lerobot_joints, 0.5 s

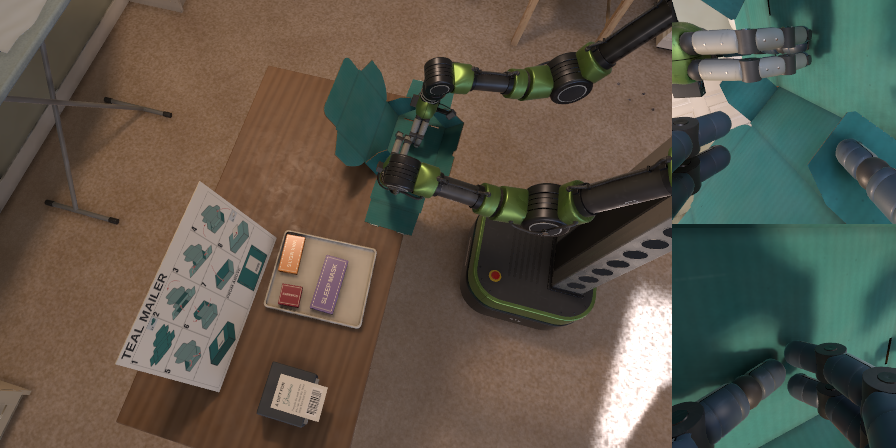R joints -18 22 79 -10 -100 -71, 594 -5 21, 9 51 -86, 0 86 51, 0, tips 0 -8 145, 12 9 147, -12 9 146. L joints 2 23 80 21 -90 -95, 638 85 92, 8 -87 -49, 24 49 -84, 65, tips 0 42 146, 12 -40 147, -12 -41 147. Torso joints 631. Base. Camera 602 766 1197, 11 -36 -93, -96 -27 -1
{"right_j1.pos": -18.1, "right_j2.pos": 22.2, "right_j3.pos": 78.9, "right_j4.pos": -10.2, "right_j5.pos": -100.1, "right_j6.pos": -70.7, "right_grip.pos": 0, "right_thumb_x.pos": 0.0, "right_thumb_y.pos": -7.9, "right_thumb_z.pos": 144.7, "right_index_x.pos": 11.5, "right_index_y.pos": 9.0, "right_index_z.pos": 146.5, "right_middle_x.pos": -11.5, "right_middle_y.pos": 9.0, "right_middle_z.pos": 146.3, "left_j1.pos": 2.4, "left_j2.pos": 23.1, "left_j3.pos": 79.5, "left_j4.pos": 20.9, "left_j5.pos": -90.4, "left_j6.pos": -95.4, "left_grip.pos": 52, "left_thumb_x.pos": 0.0, "left_thumb_y.pos": 41.5, "left_thumb_z.pos": 146.1, "left_index_x.pos": 11.5, "left_index_y.pos": -40.3, "left_index_z.pos": 147.0, "left_middle_x.pos": -11.5, "left_middle_y.pos": -40.8, "left_middle_z.pos": 146.7, "t1.pos": 630.7, "forward.pos": 0.0, "left.pos": 0.0, "turn_left.pos": 0.0}

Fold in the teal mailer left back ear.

{"right_j1.pos": -18.0, "right_j2.pos": 22.1, "right_j3.pos": 77.5, "right_j4.pos": -10.8, "right_j5.pos": -99.1, "right_j6.pos": -70.6, "right_grip.pos": 28, "right_thumb_x.pos": 0.0, "right_thumb_y.pos": -42.4, "right_thumb_z.pos": 151.2, "right_index_x.pos": 11.5, "right_index_y.pos": 9.4, "right_index_z.pos": 146.7, "right_middle_x.pos": -11.5, "right_middle_y.pos": 9.3, "right_middle_z.pos": 146.4, "left_j1.pos": 0.7, "left_j2.pos": 25.0, "left_j3.pos": 74.7, "left_j4.pos": 20.9, "left_j5.pos": -87.1, "left_j6.pos": -94.7, "left_grip.pos": 51, "left_thumb_x.pos": 0.0, "left_thumb_y.pos": 41.7, "left_thumb_z.pos": 144.9, "left_index_x.pos": 11.5, "left_index_y.pos": -40.6, "left_index_z.pos": 147.0, "left_middle_x.pos": -11.5, "left_middle_y.pos": -40.9, "left_middle_z.pos": 146.8, "t1.pos": 629.8, "forward.pos": 0.1, "left.pos": 0.1, "turn_left.pos": 0.0}
